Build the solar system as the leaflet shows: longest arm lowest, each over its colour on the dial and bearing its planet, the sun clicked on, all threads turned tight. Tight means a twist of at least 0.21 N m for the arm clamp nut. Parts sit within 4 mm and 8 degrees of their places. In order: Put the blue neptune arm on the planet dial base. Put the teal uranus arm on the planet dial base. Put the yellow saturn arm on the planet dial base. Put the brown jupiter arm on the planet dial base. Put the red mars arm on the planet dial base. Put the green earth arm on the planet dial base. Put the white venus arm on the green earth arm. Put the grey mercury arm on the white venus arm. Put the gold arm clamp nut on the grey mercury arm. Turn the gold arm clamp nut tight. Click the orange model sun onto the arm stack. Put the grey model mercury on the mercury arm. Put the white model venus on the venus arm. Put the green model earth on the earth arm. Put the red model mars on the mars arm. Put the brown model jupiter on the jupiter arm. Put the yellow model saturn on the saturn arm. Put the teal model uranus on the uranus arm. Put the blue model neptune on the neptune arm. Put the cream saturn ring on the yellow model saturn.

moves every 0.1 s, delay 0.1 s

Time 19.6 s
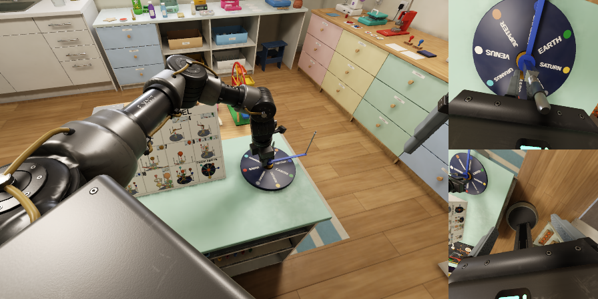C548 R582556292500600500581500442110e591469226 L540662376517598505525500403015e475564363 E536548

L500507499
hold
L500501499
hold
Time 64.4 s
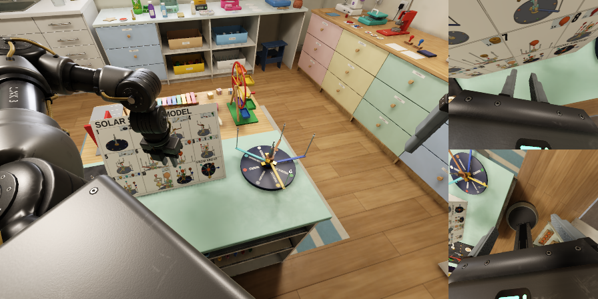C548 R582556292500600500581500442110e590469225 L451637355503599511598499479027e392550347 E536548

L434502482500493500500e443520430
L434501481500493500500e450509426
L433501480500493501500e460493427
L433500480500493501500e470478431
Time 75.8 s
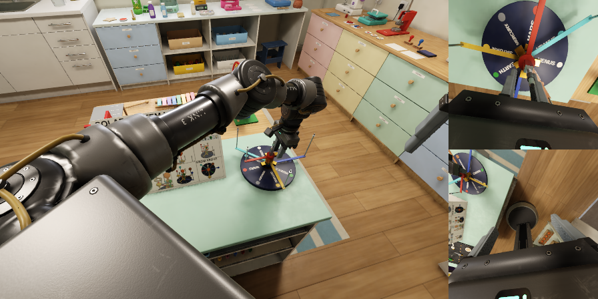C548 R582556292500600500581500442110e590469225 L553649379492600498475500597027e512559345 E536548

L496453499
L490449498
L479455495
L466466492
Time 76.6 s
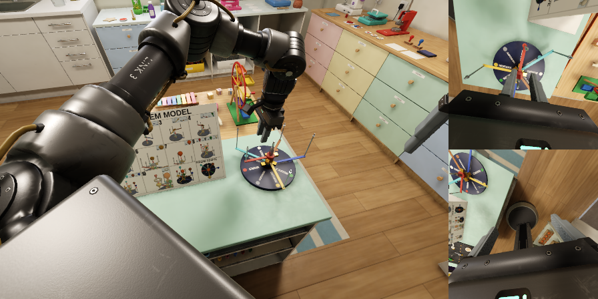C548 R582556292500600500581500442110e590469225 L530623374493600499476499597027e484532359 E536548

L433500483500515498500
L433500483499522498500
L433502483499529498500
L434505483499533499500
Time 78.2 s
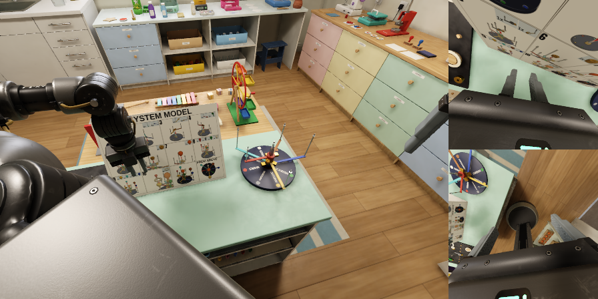C548 R582556292500600500581500442110e590469226 L427639348501600500592499540027e375557328 E536548

L435499488503502502500e467485438
L432499487503502502500e474473438
L432499488503502502500e480473441
L432499489504502502500e486481443
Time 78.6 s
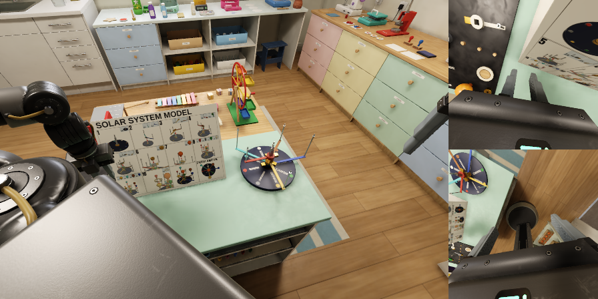C548 R582557292500600500581500442110e590469226 L400639343499600503593500537027e362552304 E536548

L433500490504502502500e490490447
L432502490504502501500e494495453
L433506490504502501500e496500459
L433511490504502501500e498504468
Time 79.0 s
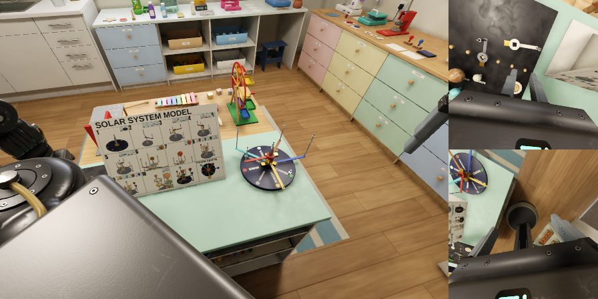C548 R582556292500600500581500442110e590469226 L371639338497600508594500534027e357546282 E536548

L434515491503502502500e499506479
L435518492503502502500
L436519493503502502500
L435519492503502501500
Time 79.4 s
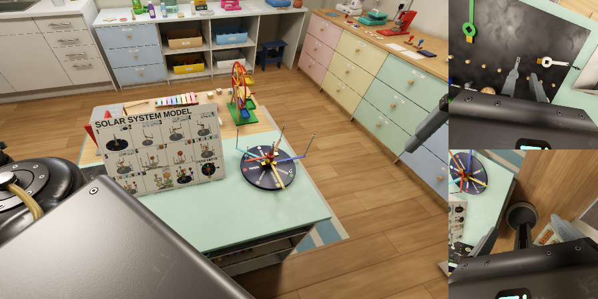C548 R582556292500600500581500442110e590469225 L344645334496599513595500532027e356547272 E536548

L436520493503502501500
L439520494502502501500
L447520496
L459519498501501501500
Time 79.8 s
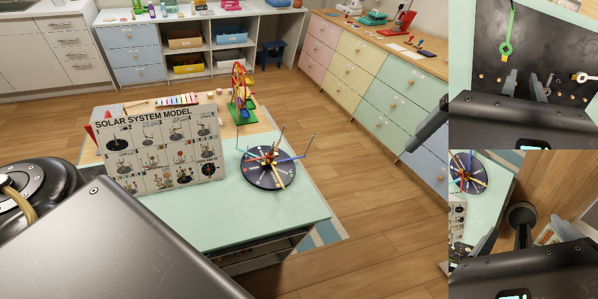C548 R582556292500600500581500442110e590469226 L318653331496599516596500529027e356552277 E536548

L473516500
L486511500500501501500
L495506501
L499503501
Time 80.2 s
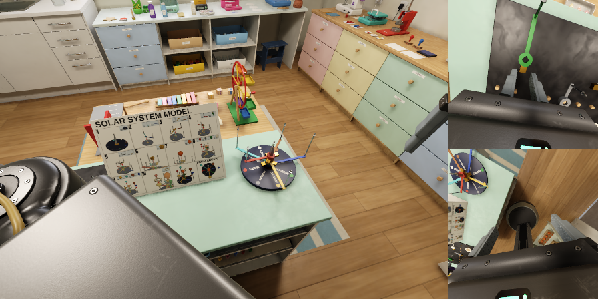C548 R582556292500600500581500442110e590469225 L307659330495598517596500528027e358560286 E536548

hold
hold
hold
L501504500
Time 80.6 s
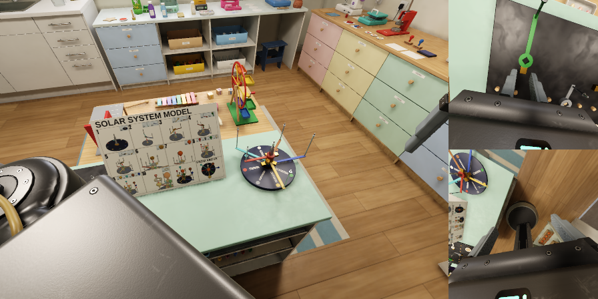C548 R582556292500600500581500442110e590469225 L307659330495598517596500528027e358561287 E536548

L501509500
L501514500500499500500
L500518500
L500515500e503518506
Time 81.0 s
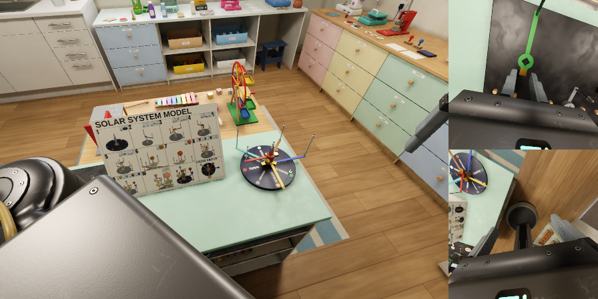C548 R582556292500600500581500442110e590469225 L308664330495598517596500529027e358563288 E536548

L500510500
hold
L501501499
hold
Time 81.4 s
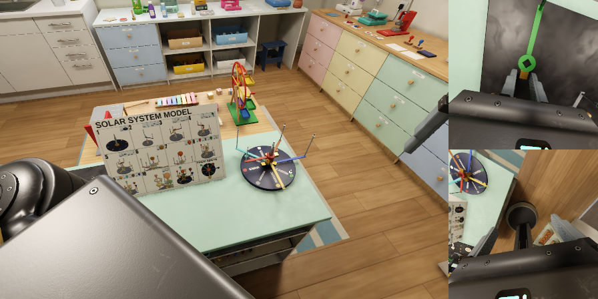C548 R582556292500600500581500442110e590469225 L308668330495598517596500529027e359569290 E536548

L500500500500500500480
hold
hold
hold
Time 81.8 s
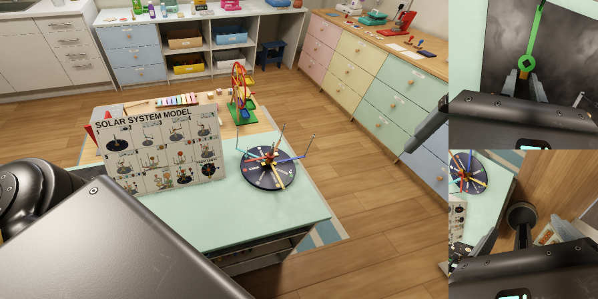C548 R582556292500600500581500442110e590469225 L308668330495598517596500529020e359569290 E536548

hold
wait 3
L501496500
L503491499500502500500
L511484497500507500500
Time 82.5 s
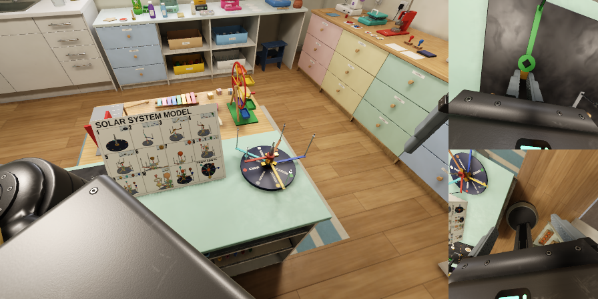C548 R582556292500600500581500442110e590469225 L308668330495598517596500529015e359568290 E536548

L520478495500514500500
L534469495500523499500
L545464495500529499500
L554462498500534499500e499459472
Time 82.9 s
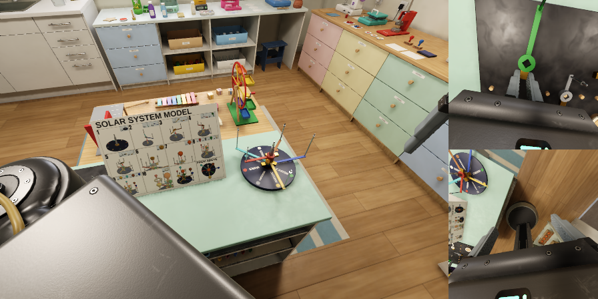C548 R582556292500600500581500442110e590469226 L315659329498599517599501510015e357557281 E536548

L559463502500536499500
L561465506500536499500
L561466509500536499500
L562467510500536498500
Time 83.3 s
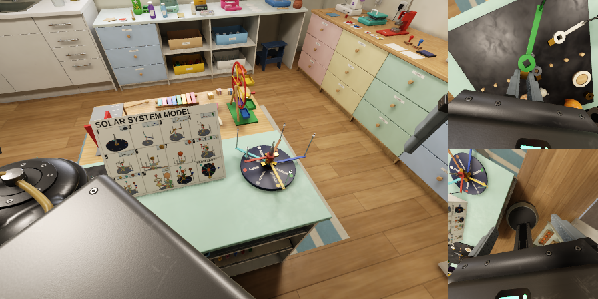C548 R582556292500600500581500442110e590469226 L338643330505599516592501462015e357540272 E536548

L562470510500536498500e506473509
L563476511500536499500e505481514
L564484512500536499500e504488521
L567494513499534499500e503496529
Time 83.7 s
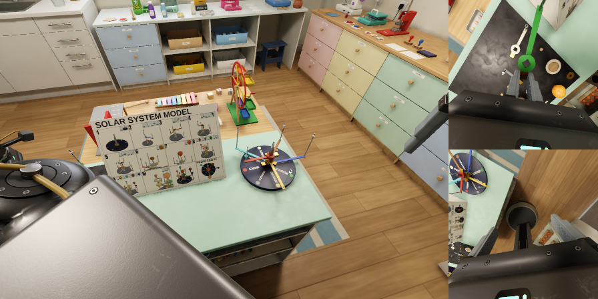C548 R582556292500600500581500442110e590469226 L363631334513599511562501421015e359528274 E536548

L567503514499530499500e502505536
L567508515500524499500
L566510515500516499500
L567511514500509499500
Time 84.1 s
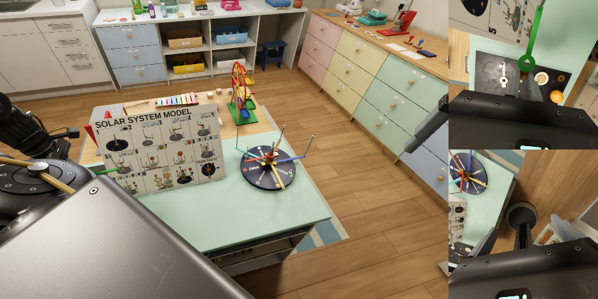C548 R582556292500600500581500442110e590469225 L391631340516599504523500403015e361529288 E536548

L567511515
L567510516500501500500
L567509516
L567507517500502500500
